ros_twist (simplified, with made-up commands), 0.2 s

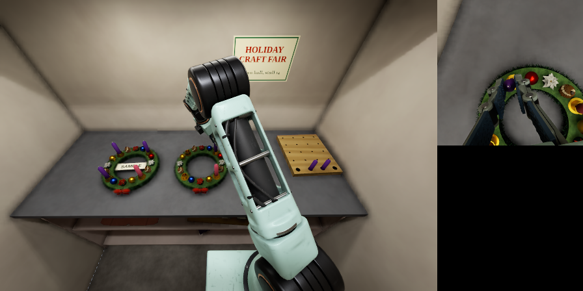R 613 149 131, 20 -27 -94, -81 -59 -1, 18. Base. Camera 0 134 726, 70 0 -72, -1 -100 0

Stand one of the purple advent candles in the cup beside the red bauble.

twist: {linear: {x: 0.000, y: 0.001, z: -0.021}, angular: {x: 0.00, y: 0.00, z: 0.00}}
gripper: {position: 0.010}
cmd_vel: {linear: {x: 0.000, y: 0.000}, angular: {z: 0.00}}
